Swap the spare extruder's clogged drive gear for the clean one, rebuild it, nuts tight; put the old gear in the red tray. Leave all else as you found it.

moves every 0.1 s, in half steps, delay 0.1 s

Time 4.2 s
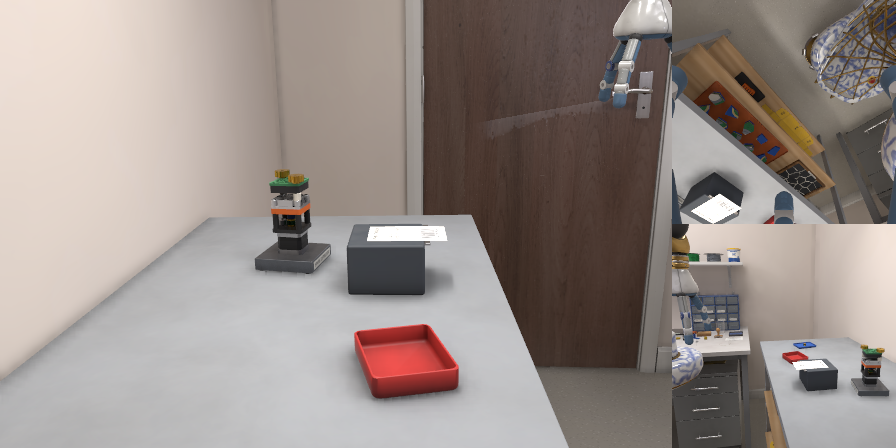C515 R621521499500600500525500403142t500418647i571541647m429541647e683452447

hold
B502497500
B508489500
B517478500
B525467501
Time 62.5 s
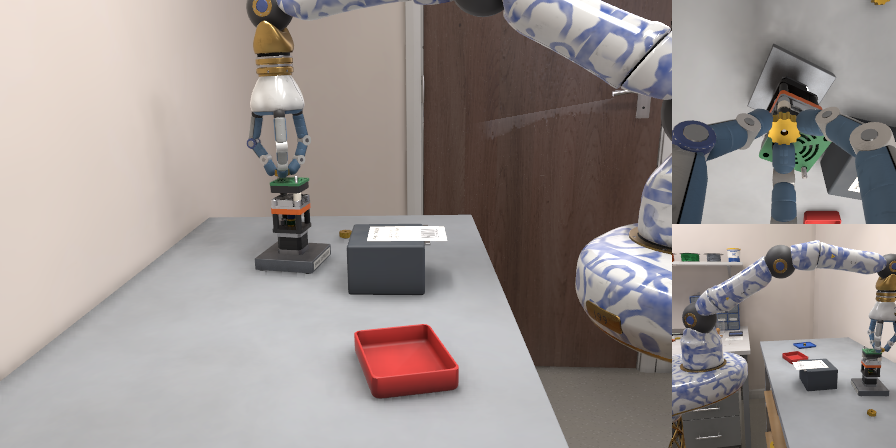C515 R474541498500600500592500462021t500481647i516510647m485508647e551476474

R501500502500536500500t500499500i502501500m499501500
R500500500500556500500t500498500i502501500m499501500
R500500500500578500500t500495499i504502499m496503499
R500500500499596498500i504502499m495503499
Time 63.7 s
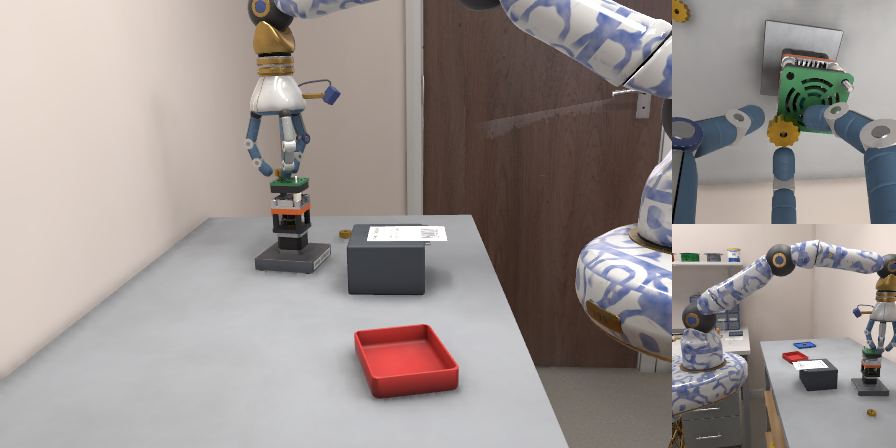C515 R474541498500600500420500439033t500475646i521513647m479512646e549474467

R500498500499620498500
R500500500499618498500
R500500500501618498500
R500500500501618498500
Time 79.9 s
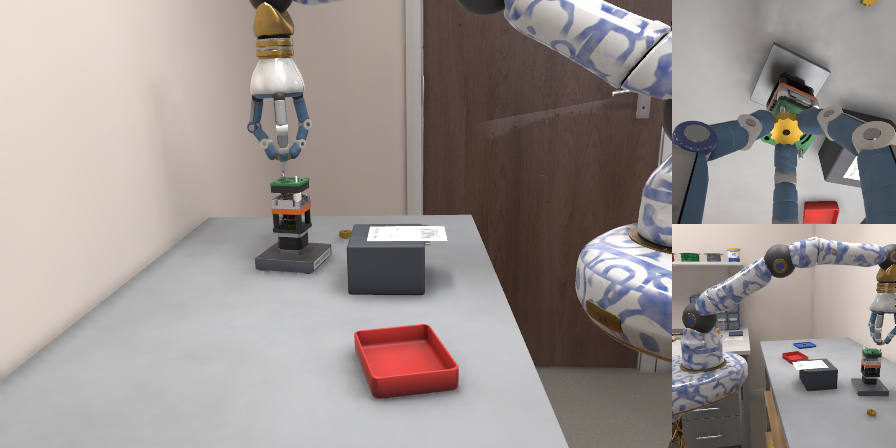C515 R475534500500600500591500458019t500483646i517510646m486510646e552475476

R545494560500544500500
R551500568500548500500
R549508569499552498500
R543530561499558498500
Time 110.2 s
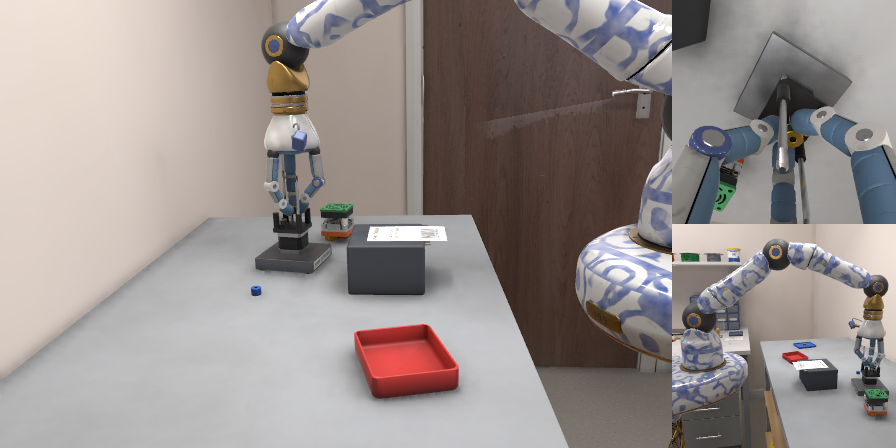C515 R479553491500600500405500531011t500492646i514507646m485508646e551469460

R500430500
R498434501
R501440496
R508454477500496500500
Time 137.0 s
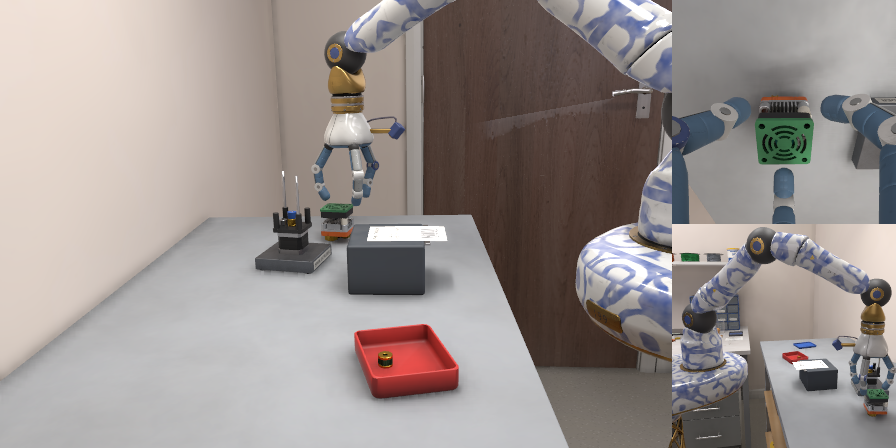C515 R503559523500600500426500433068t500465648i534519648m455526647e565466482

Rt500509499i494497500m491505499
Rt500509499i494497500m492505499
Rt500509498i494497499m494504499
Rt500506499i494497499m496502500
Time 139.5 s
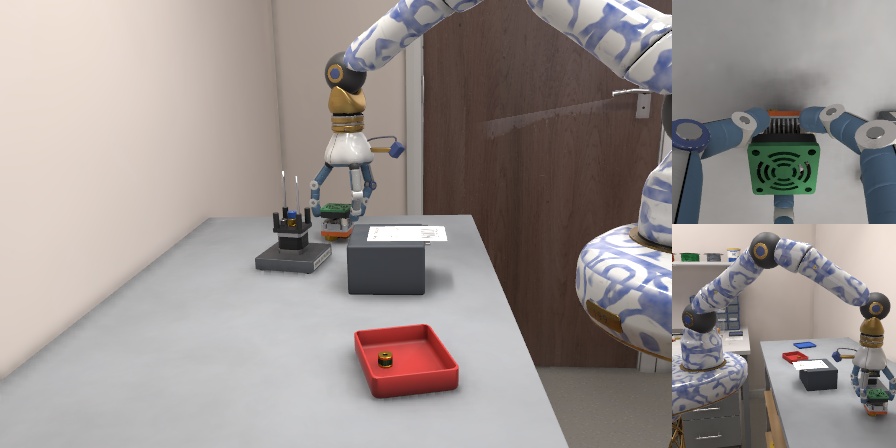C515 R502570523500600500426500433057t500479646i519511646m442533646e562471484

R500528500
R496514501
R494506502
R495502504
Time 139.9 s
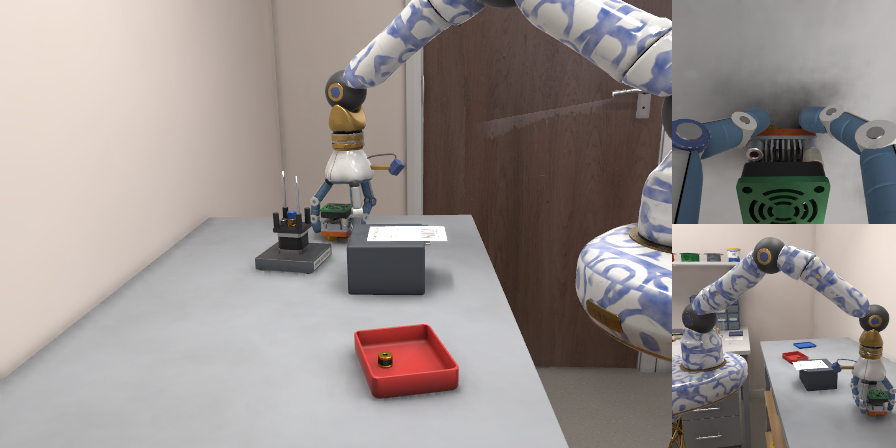C515 R502576523500600500426500433057t500479646i519511646m442533646e561473485

hold
hold
hold
Rm509495501
hold
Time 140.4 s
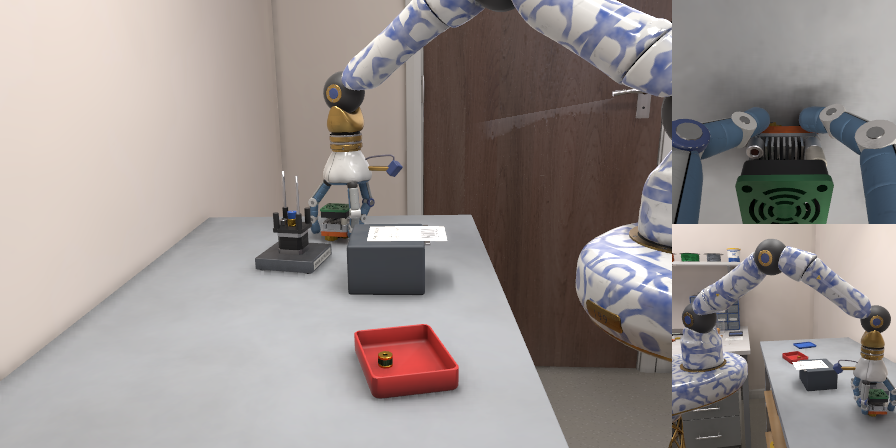C515 R501576523500600500426500433056t500479646i519511646m444532647e560474485

Rm509495501
Rm508495500
Rm507496500
Rm508496500
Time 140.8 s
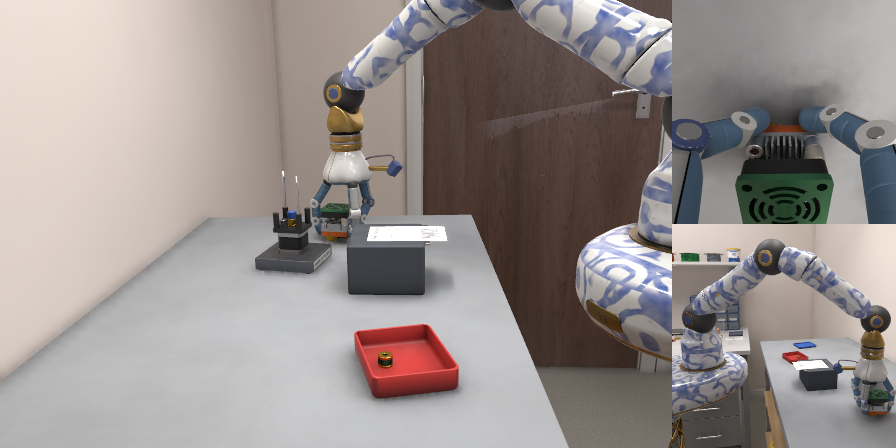C515 R501576523500600500426500433049t500479646i519510647m453527647e560474485

Ri499500500m509495500
Ri498500501
Ri496501500
Rt500502501i495502500m508495500
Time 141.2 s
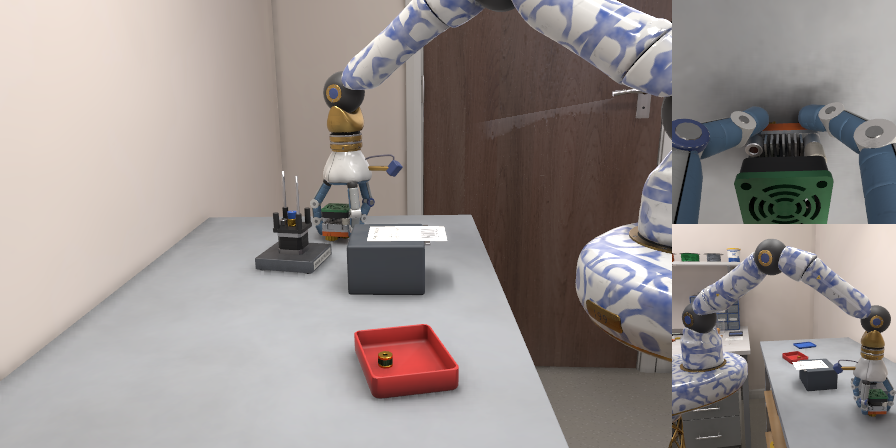C515 R501576523500600500426500433048t500478647i519510647m454527647e560474485

Ri494502499
hold
hold
R500498500
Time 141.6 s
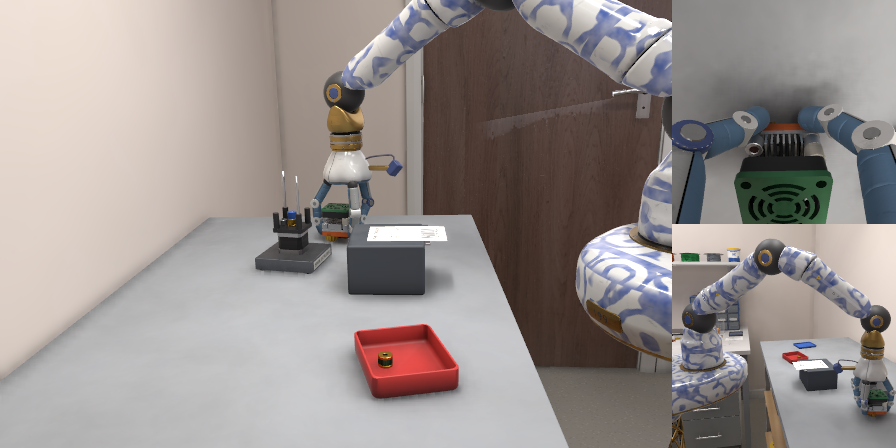C515 R501576523500600500426500433048t500479648i518510648m453527648e560474485

R500496500
R500494500
R500492500
hold
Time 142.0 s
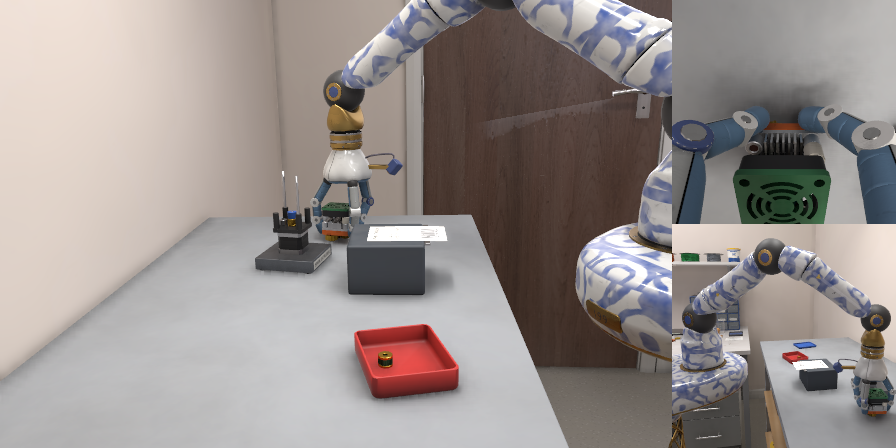C515 R501575523500600500426500433048t500479648i518510648m453527648e561473485

hold
hold
R499492498501500498500
R499484498503500495500
R500470500
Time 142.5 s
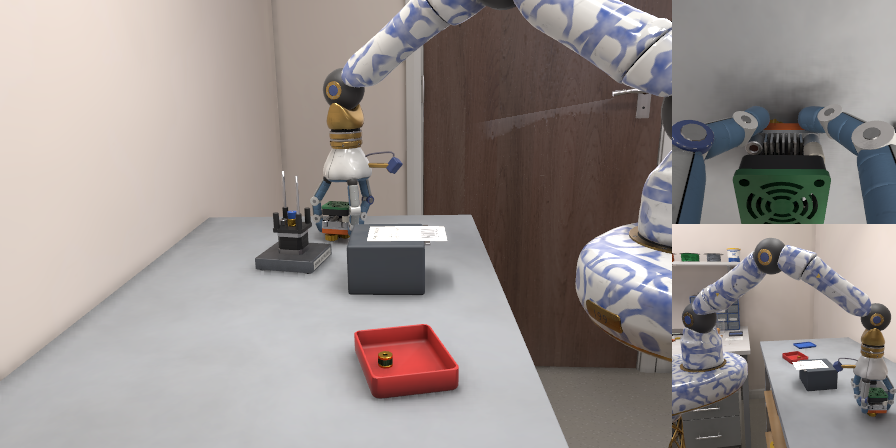C515 R501574523501600501426501433048t500479648i518510648m453527648e560473484

R500456500
R500438500
R498426501
R498420499
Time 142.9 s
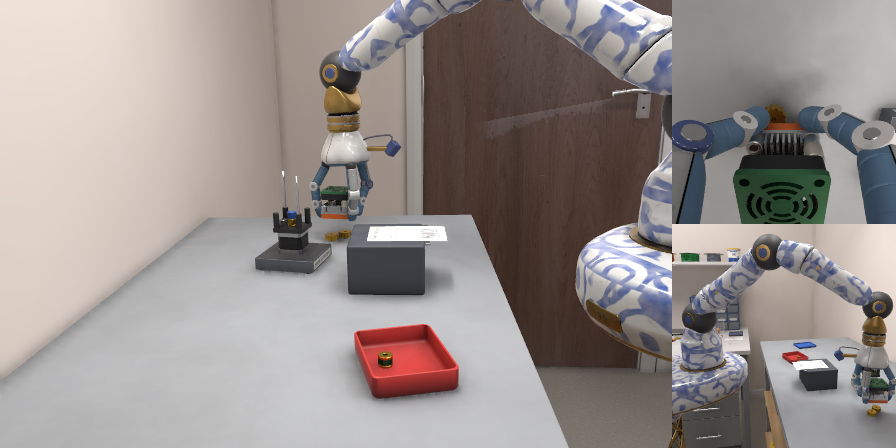C515 R501565523502600501425503433048t500479648i518510648m453527648e562470483

R496416495
R493414490
R491420482
R486434475
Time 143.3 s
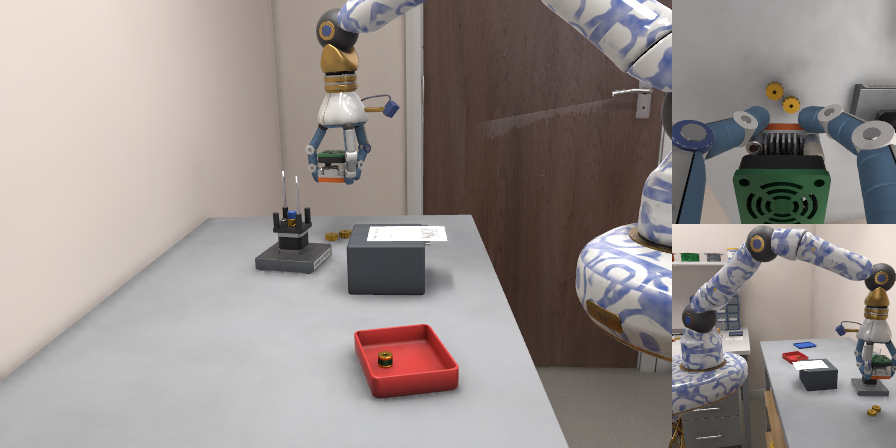C515 R500545522502600502425503433048t500479648i518510648m453527648e565463478

R480448466
R475470457
R470488448
R466496439
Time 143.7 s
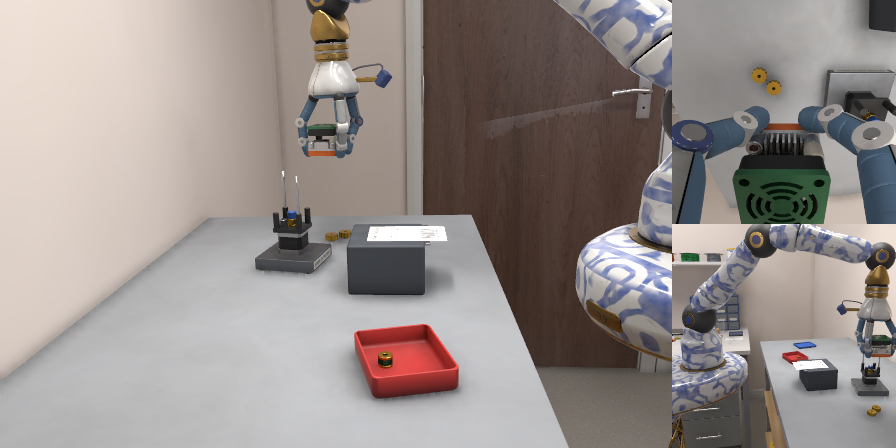C515 R496536514502600502425503434048t500479648i518510648m453527648e564461474

R461498432
R459498431
R462500434
R467500443
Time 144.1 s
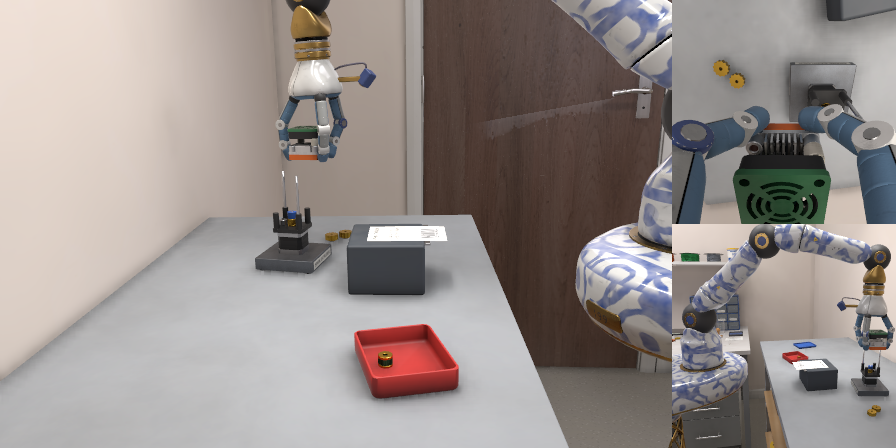C515 R488536499502600502425503433048t500479648i518511648m453527648e560462468

R475500455
R483500470
R491498482
hold
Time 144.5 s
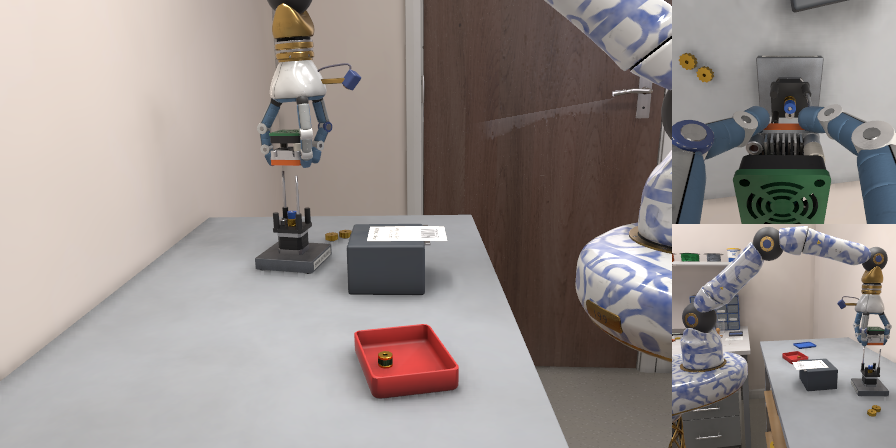C515 R483536491502600501425503434048t500479648i518511648m453527648e558463465

R499498498
hold
hold
R500504500
R498508501
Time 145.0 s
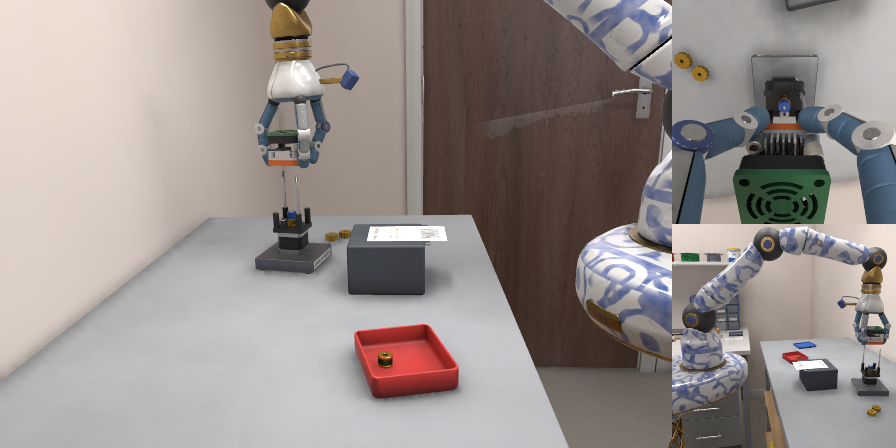C515 R483536490502600501425502433048t500479648i518511648m453527648e557463465

R498514501
R498516501500502500500
R500516500
R500512500
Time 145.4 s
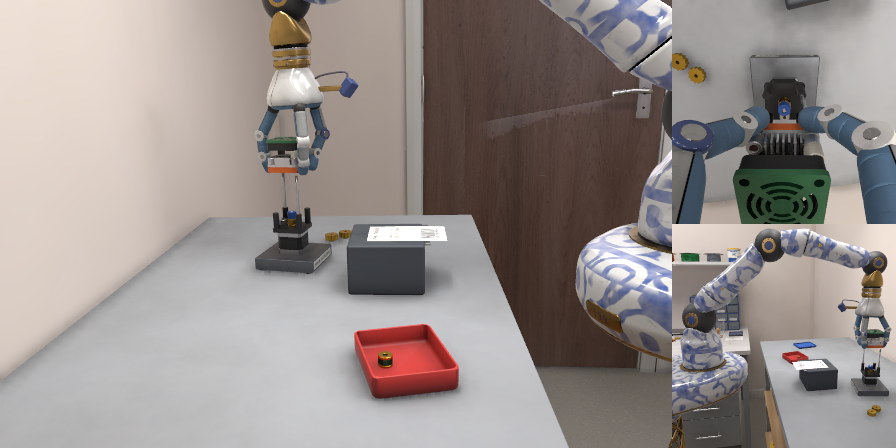C515 R482539490502600501425503434048t500479648i518511648m453527648e557464465

R500510500
R500508500
hold
hold
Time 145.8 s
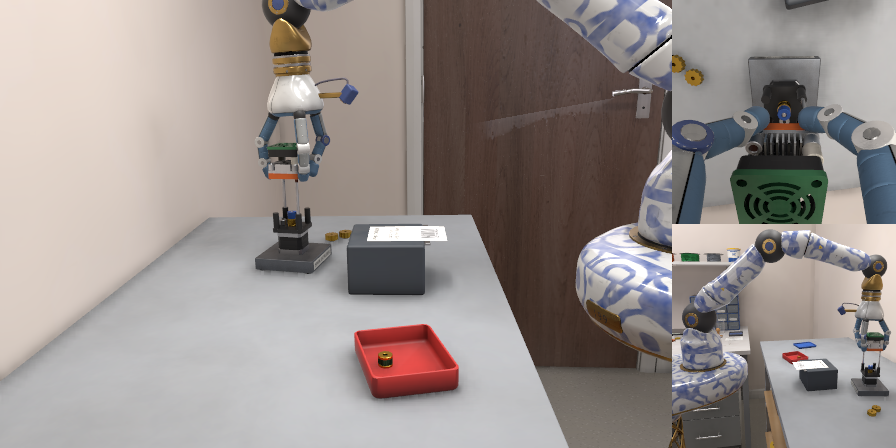C515 R482542490502600501425503434048t500479648i518510648m453527648e556464466

hold
R500506500
R500512500
R500520500
R500524500
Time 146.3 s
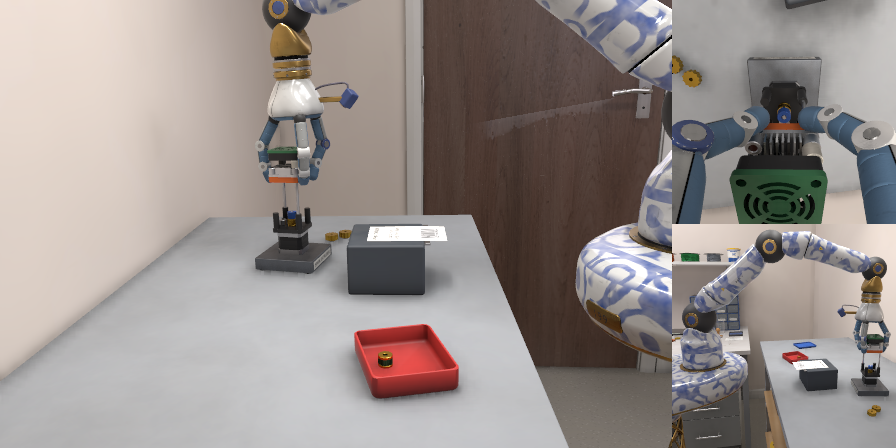C515 R482544490502600501425503434048t500479648i518510648m453527648e556465466

R500524500
R500524500
R500524500
R502526499
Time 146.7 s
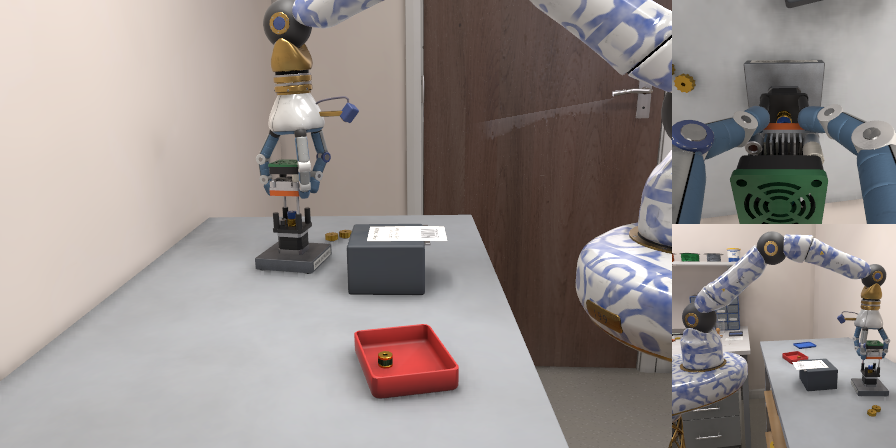C515 R482550490502600501425503434048t500479648i518510648m453527648e555466466

R500526500
R500524500
R500518500
R500512500
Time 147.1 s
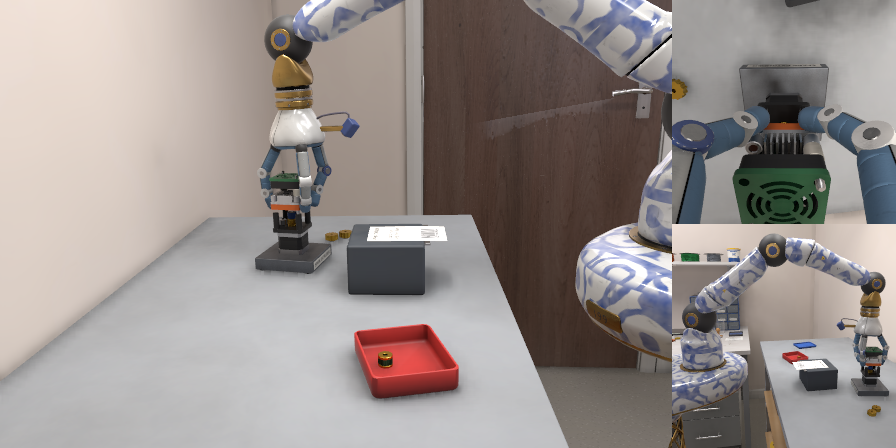C515 R482555490502600501425503434048t500479648i518510648m453527648e554467467

R500506500
hold
R502500499
hold
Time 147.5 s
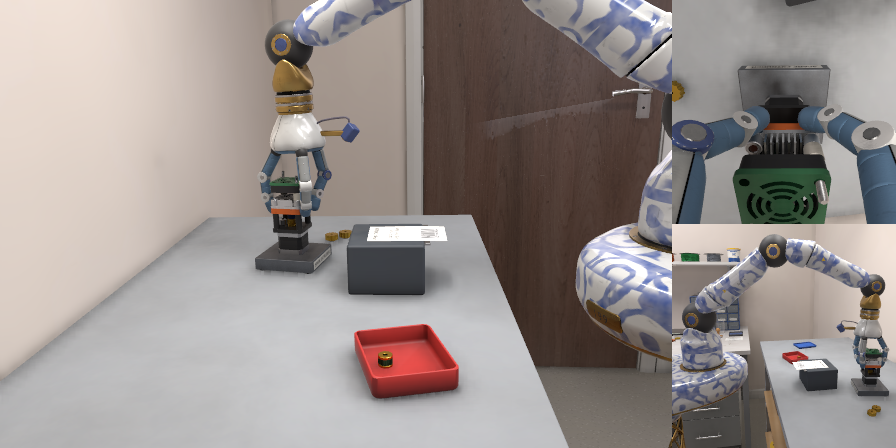C515 R482556490502600501425502434048t500479648i518510648m453527648e554467467

R500500500
Rt500500498i500500499m493504500
Rt500498498i502501499m491505499
Rt500497498i503502499m491505499
Rt500499498m493504499
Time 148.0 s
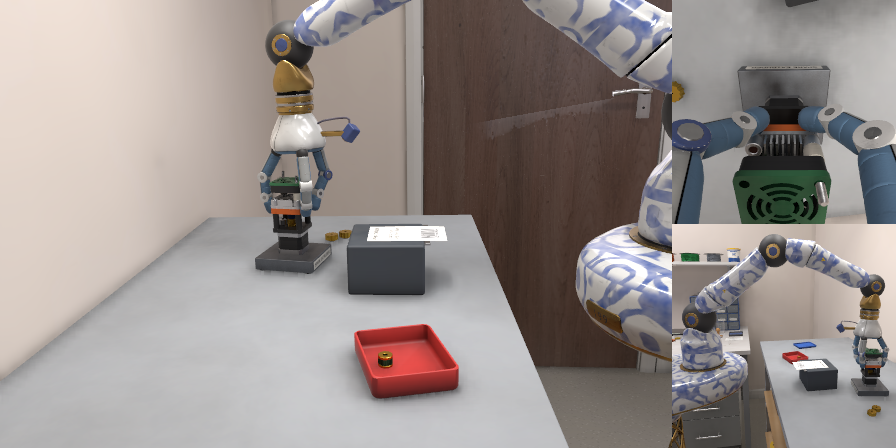C515 R482556490502600501425502434054t500478646i519511647m447530647e554467467

Rt500501500i500500499m496502500
Rt500502501i498499500
hold
hold
Rt500502500i498499500
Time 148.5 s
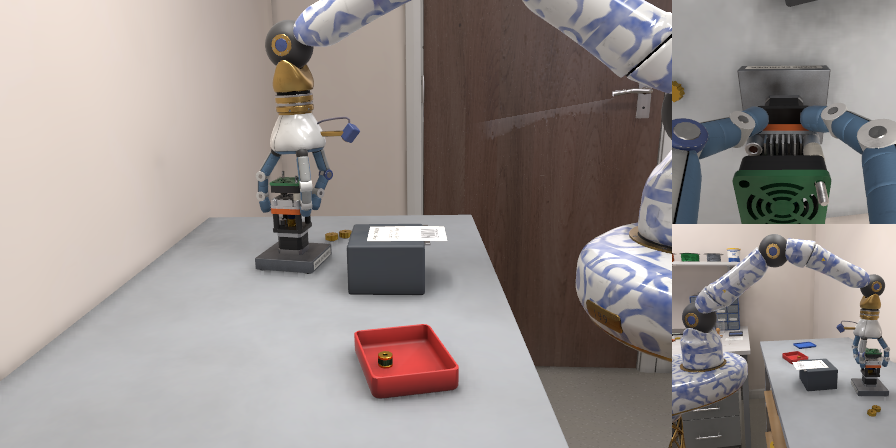C515 R482556490502600501425502434057t500479647i519511647m442533647e554467467

Ri497499500
Rt500503500i497499500
Ri496499500
hold
Rt500500499i497500499
R504496499t500499499i498500498
R506488498t500498500i501502499
R506470498t500498500i502503499
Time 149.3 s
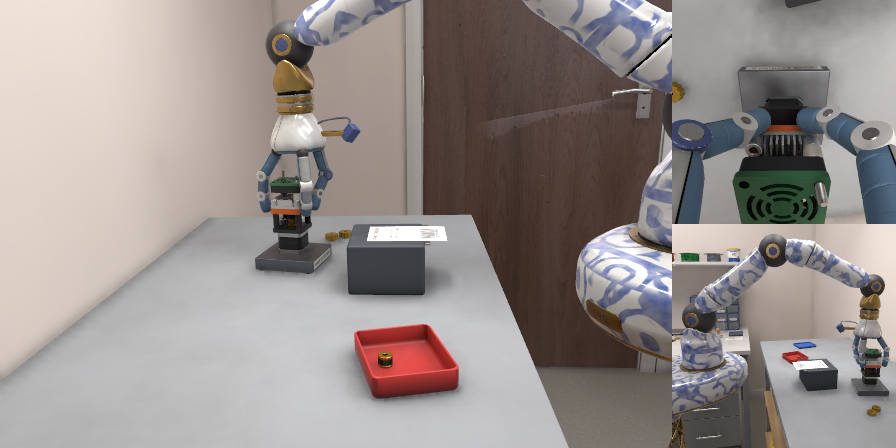C515 R483555490502600501425502434055t500480646i516510646m442533647e555466467

R502456499t500499500i502501500
R500440500499500502500
R500432500t500501500i500499501m500501500
R502444499499500502500
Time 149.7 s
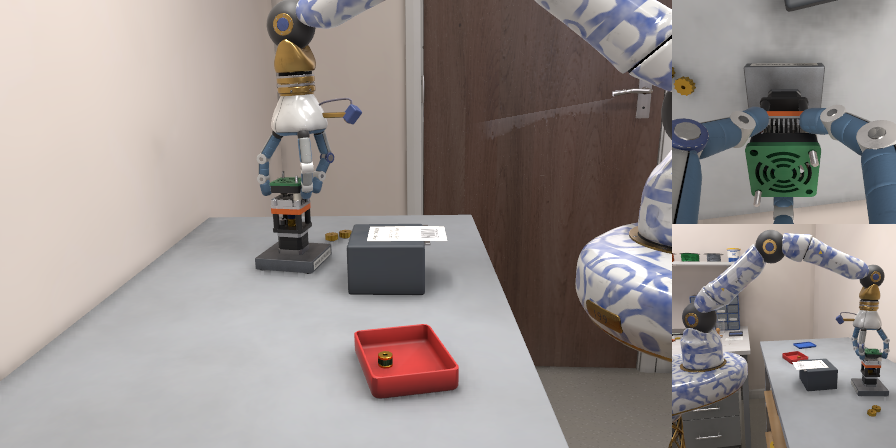C515 R483545490501600501425501434057t500478646i518511646m442533647e558463466

R500464500
R500484500498500501500
hold
hold
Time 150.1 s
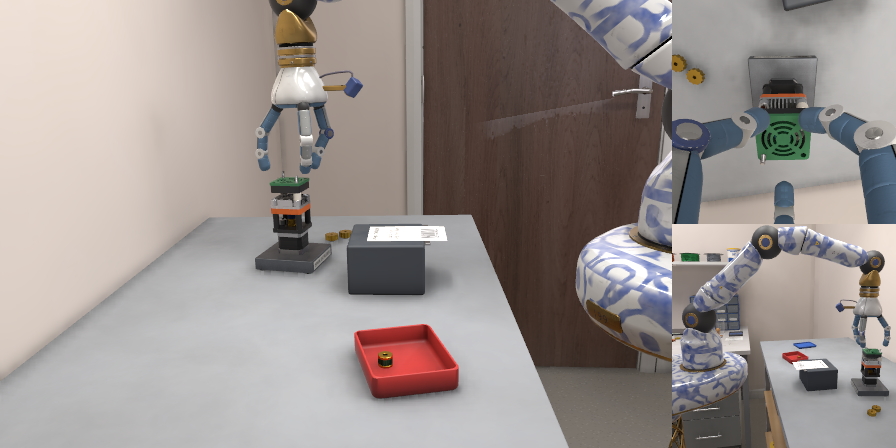C515 R483538490500600500425500434057t500479646i518511647m442534647e559461465

hold
R501490504t500496501i503501500m503498500
R503482512m508495500
R511480532t500497500m509495500
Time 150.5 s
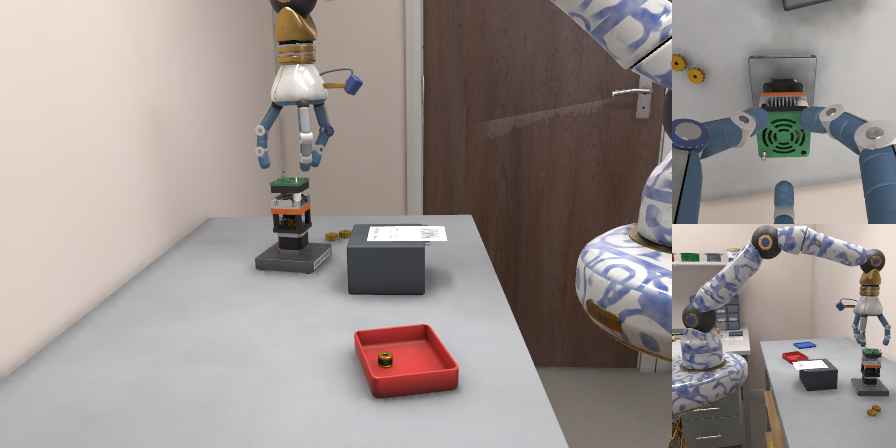C515 R484536491500600500425500434057t500476647i520511647m445532647e559461466

R520486555m509495500
R527492580m509495500
R532498597500502500500m509494500
R534504603m510494500
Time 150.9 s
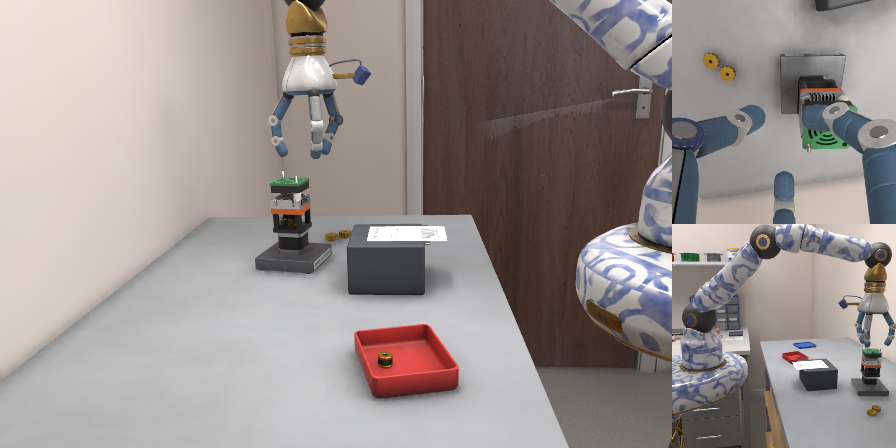C515 R489534506500600500424500434050t500475647i521512647m456525647e561463472

R534510596500502500500m510494500
R530530581m511494500
R523554564m511494500
R515580544502502499500m511494500e501528533
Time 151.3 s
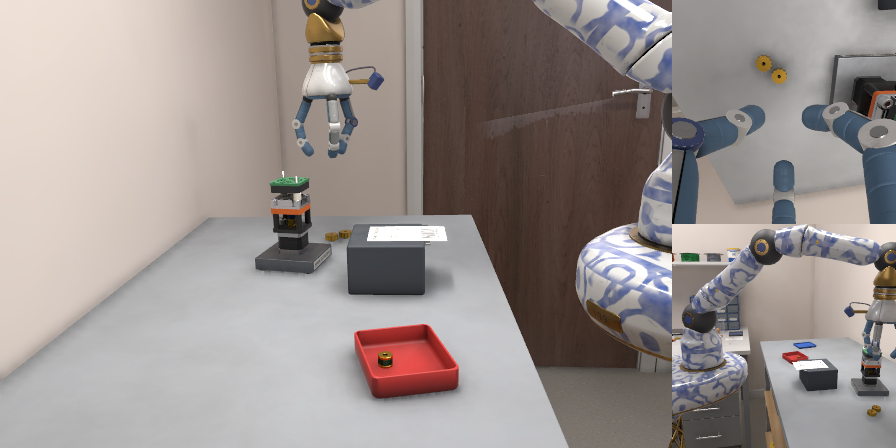C515 R495541524500600499424500435040t500475647i521512647m469518647e562468481

R510596526t500501499i499500499m502499499e498528528
R506590513t500505499i494497498m504498498e492524517
R503574503501502502500t500500501i501500500m503498499
R502552499t500498501
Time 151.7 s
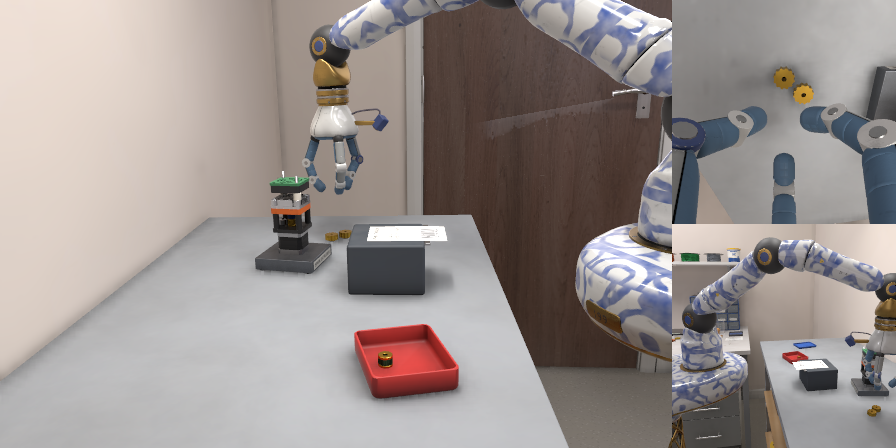C515 R496560528500600500423500436032t500478646i518510646m475515646e560474485

R500530500i503502501m503498501
R499514498t500499500m503498501
R499504498
hold
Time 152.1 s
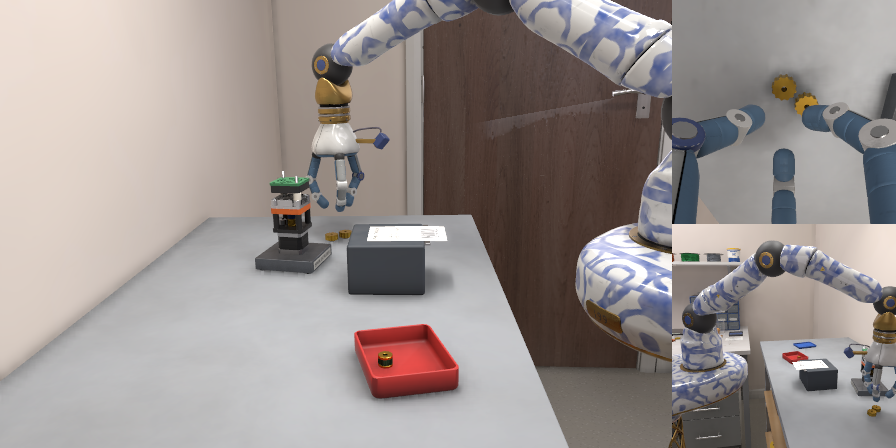C515 R496564528500600500423500436033t500475647i521512647m478512647e560475486

hold
R504506499
R509516495
R515532494
R517544493
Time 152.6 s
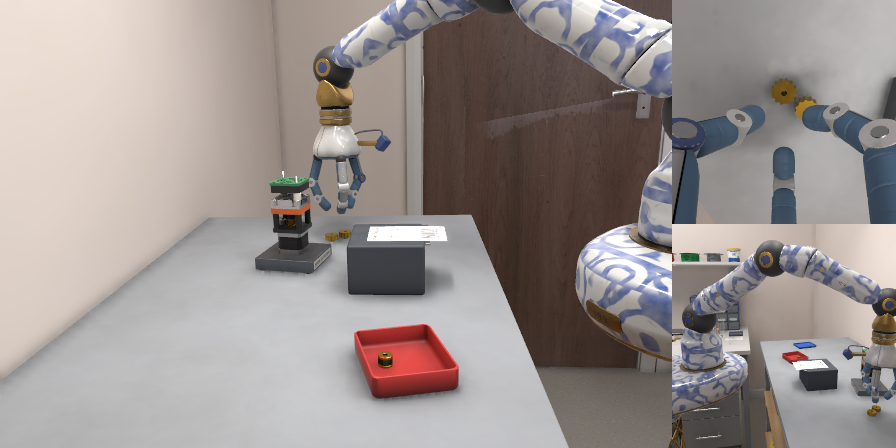C515 R497566527500600500423500436033t500475647i521512647m479512647e560474486

R511546495
R504540499
R500530500
R500520500
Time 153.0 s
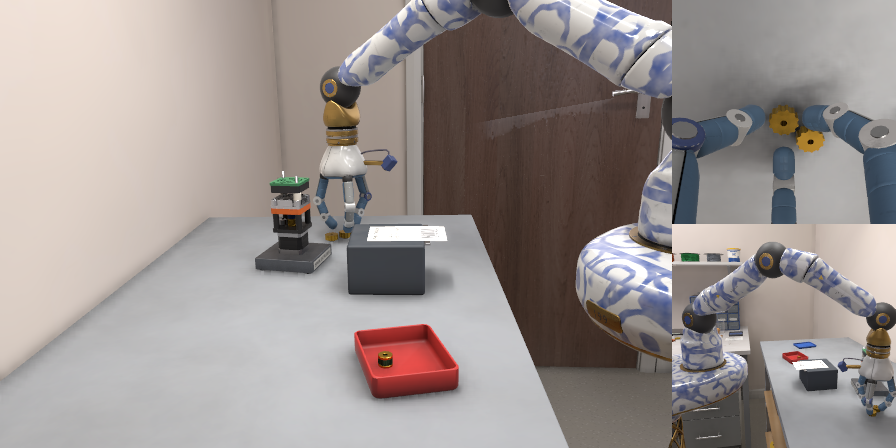C515 R499576527500600500423500436033t500475647i521512647m479512647e560477487

R500510500
hold
hold
Rt500503500i498498500m503498500
Rt500506500i496497500m505497500
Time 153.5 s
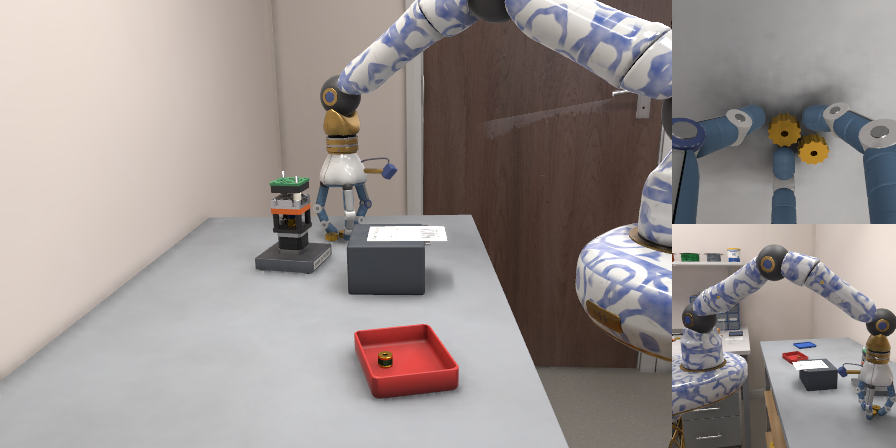C515 R499578527500600500423500436033t500475647i521512647m479512647e559478488

Ri496497500m505497500
Rt500506500i495498500m505497500
Rt500506500i495498500m505497500
Rt500502499i498499499m502499499
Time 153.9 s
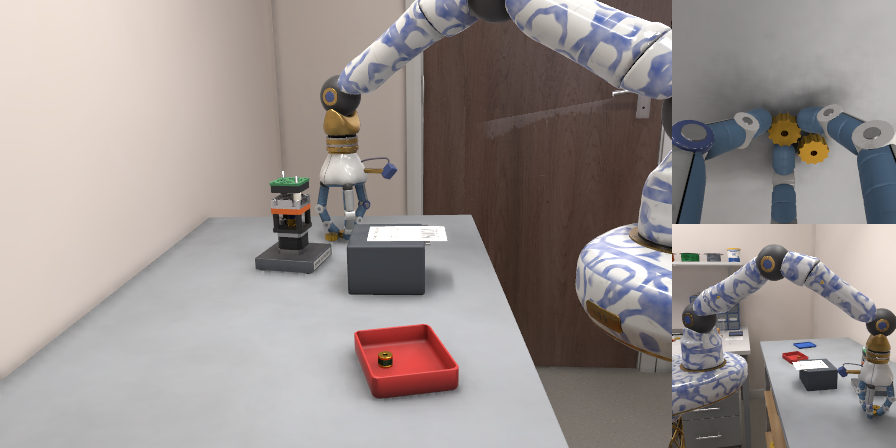C515 R499577527500600500423500436022t500481647i517510647m483509647e559478488

Rt500505497i493496496m508496496
Rt500509495i488492493m513493492
R500498500t500511494i486491492m515491491
R500488500i487492493m514492492
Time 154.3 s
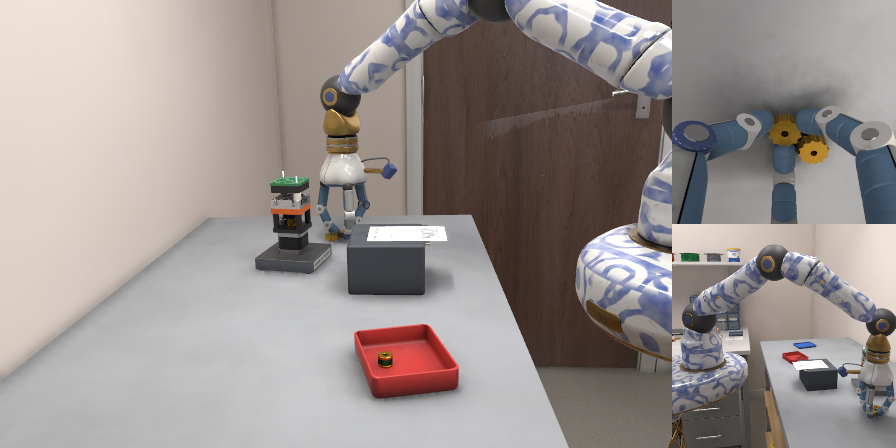C515 R499577527500600500423500436019t500483647i516509646m485509646e559477488

R500476500m513492493
R500456500
R500436500500496500500t500510496
R500422500500482500500
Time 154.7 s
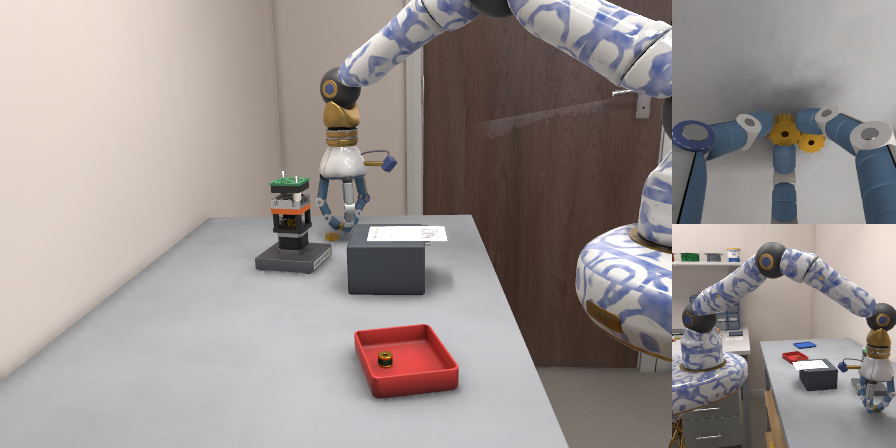C515 R499571527500600500423500436019t500483646i516509646m485509646e561473486

R499416498500464500500
R499412498500446500500
R496412495500432500500
R492416488500424500500
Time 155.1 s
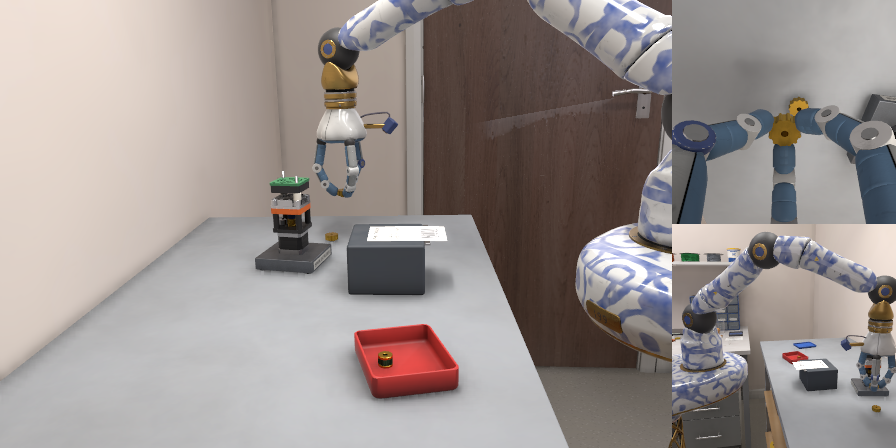C515 R499552526500600500446500416019t500483646i516509646m485509646e566468484

R491422482500422500500
R485428471500420500500
R481440458498418501500
R473460441498418501500
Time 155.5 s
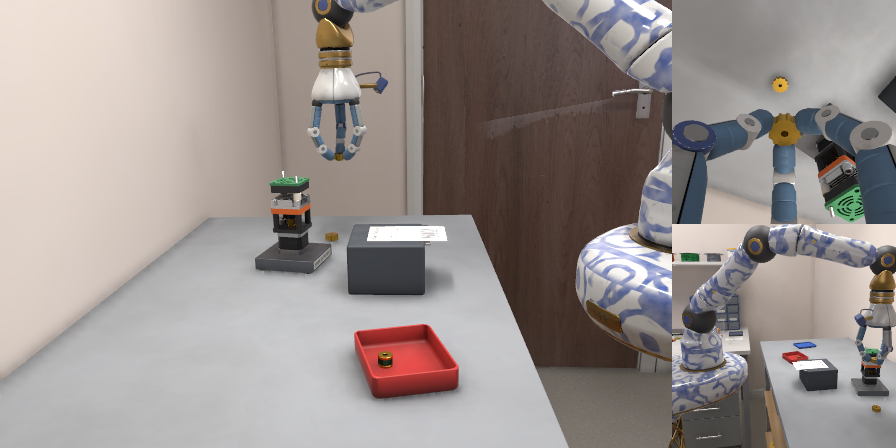C515 R497536521500600500502500400019t500483646i516509646m485509646e567464482

R467478430500422500500
R463492421500426500500
R461498417498428501500
R462500419498430501500
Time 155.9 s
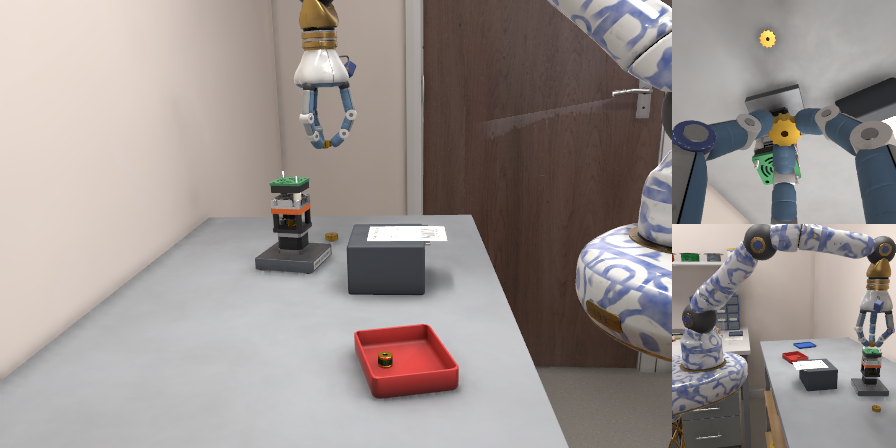C515 R490532506500600500556500417019t500483646i516509646m485509646e565463478

R464500421498434501500
R469500430499442502500
R473500443499452502500
R483498461500466500500
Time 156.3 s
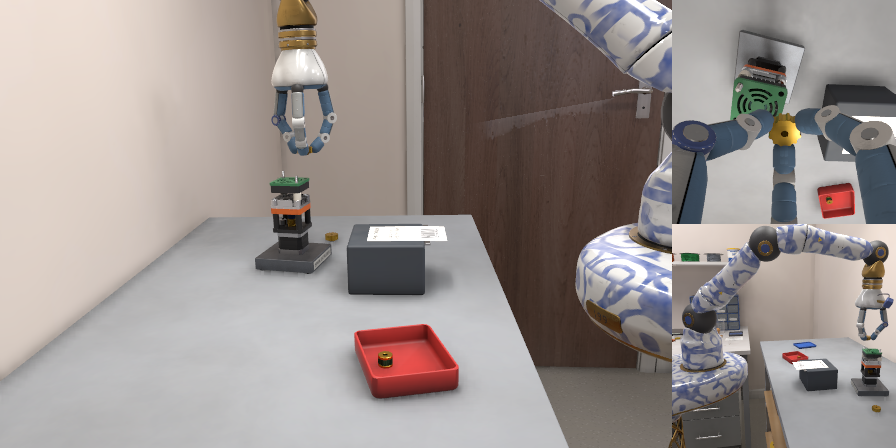C515 R483532490500600500588500452019t500483646i516509646m485509646e561464475

R489500478500480500500
R495500491
hold
R500498500500500500500
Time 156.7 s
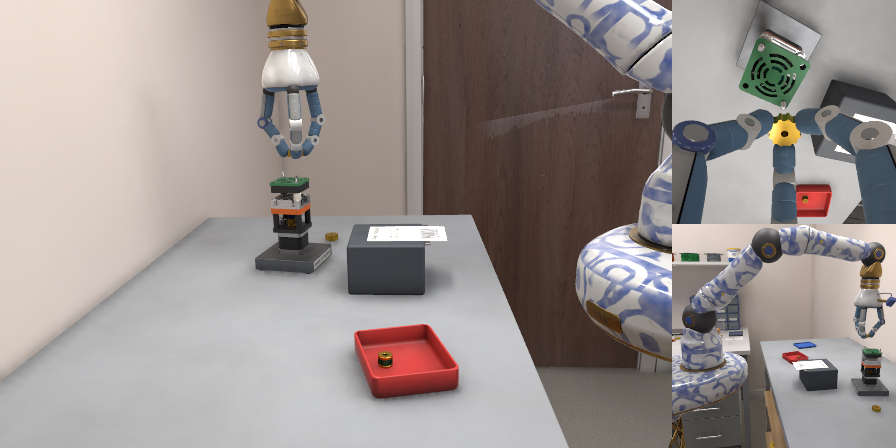C515 R480532486500600500593500463019t500483646i516509646m485509646e560465474

hold
R500500500
R500510500
R500522500
R500534500
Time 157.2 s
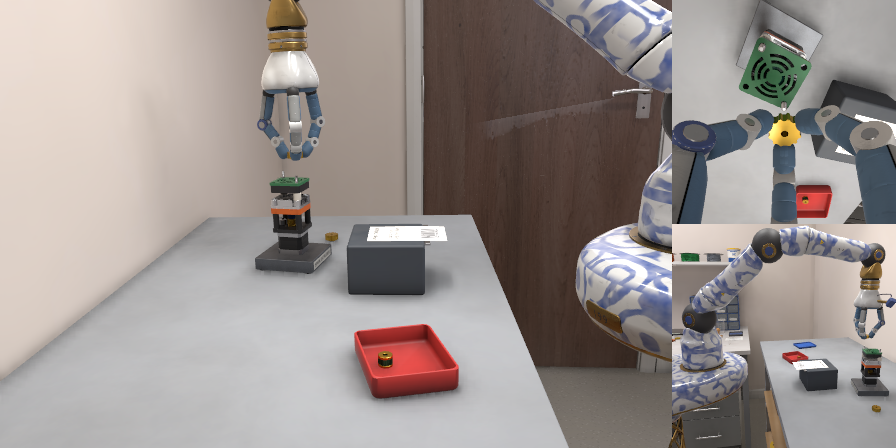C515 R480534486500600500593500464019t500483646i516509646m485509646e560465474

R500538500t500511495m512492494
R500532500
R502520499500502500500
R500510500500516500500
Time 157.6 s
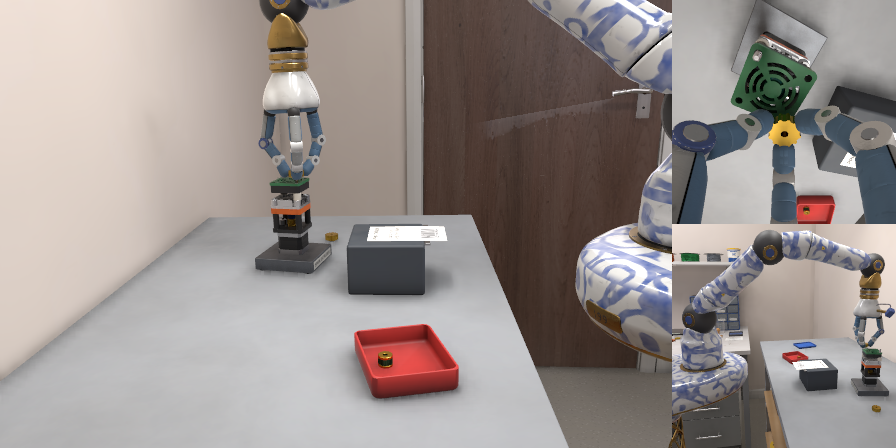C515 R480541486500600500593500463019t500483646i516509646m485508647e559466475

R500502500500532500500
R500500500500550500500
R500500500502568499500
R500500500501590498500
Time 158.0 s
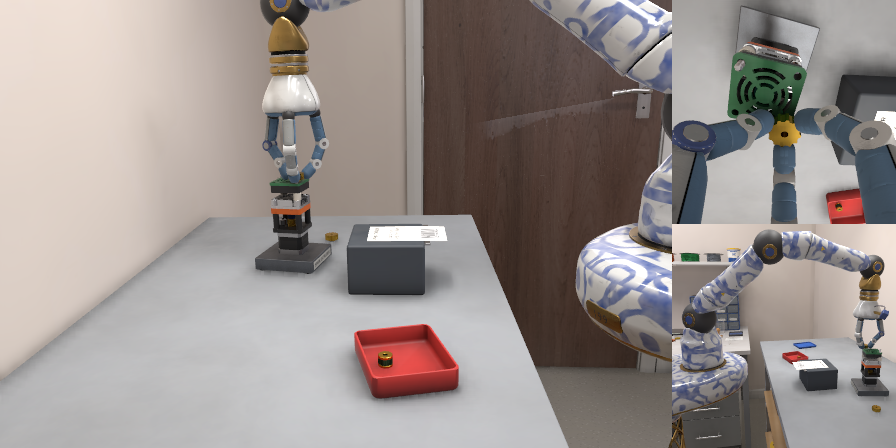C515 R480541486500600500574500433019t500483646i516508646m485509647e559465473

R500500500501608498500m513491493
R502500499501616498500
R501500498502618499500
R501500498500616500500
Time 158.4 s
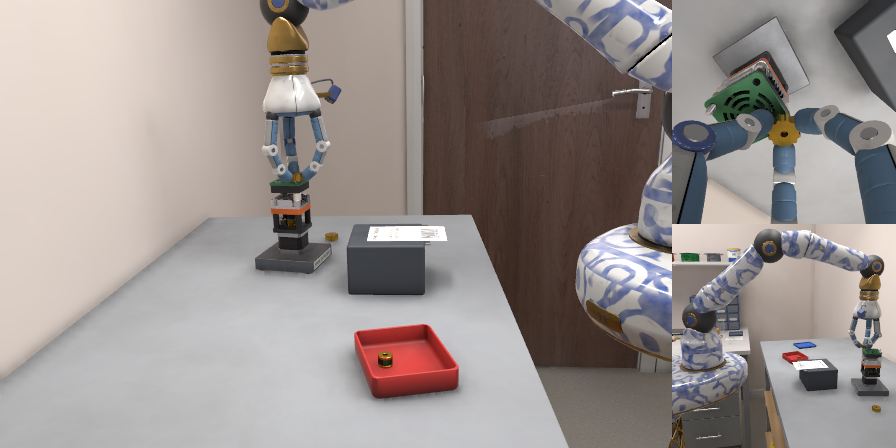C515 R480541486500600500501500400019t500483646i516508646m485509647e558464468

R501500498499616498500
R500500500501618498500
R499500498501618498500e494500485
R499500498500618500500
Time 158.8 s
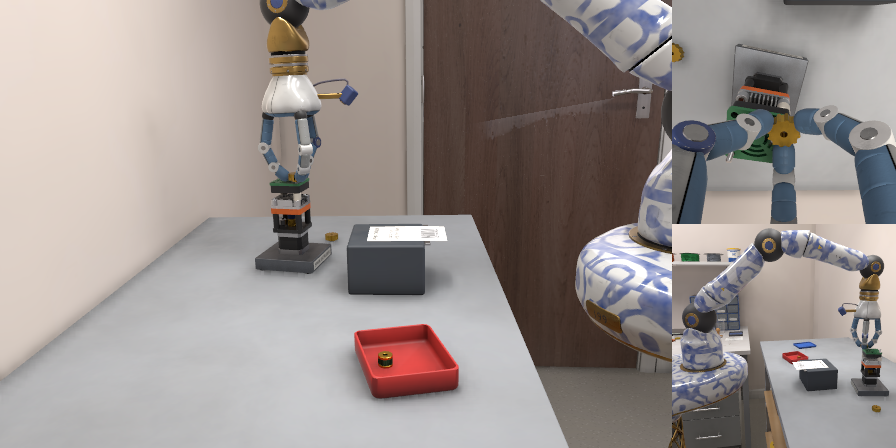C515 R480541486500600500424500435019t500482646i515508646m485509647e557463464

R499500498500618500500
R499500498501618498500
R499500498499618498500
R499500498499618498500
